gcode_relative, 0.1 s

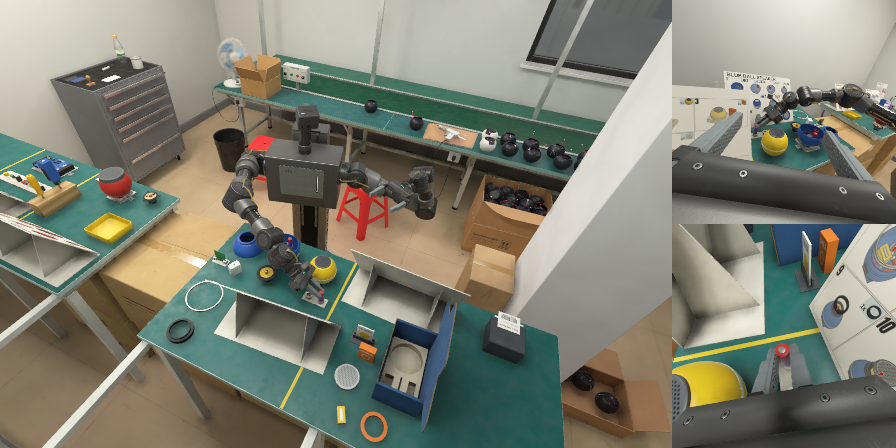R 675 184 61, 19 74 -64, 97 -26 -1, 16. L 366 380 296, 69 -72 -7, -72 -69 -2, 110. Base. Camera 1426 293 1140, -73 -6 -68, -14 99 5

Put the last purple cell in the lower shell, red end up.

T1 G91 G1 X0.0 Y0.0 Z7.0 A0.0 B0.0 C0.0 S0.4
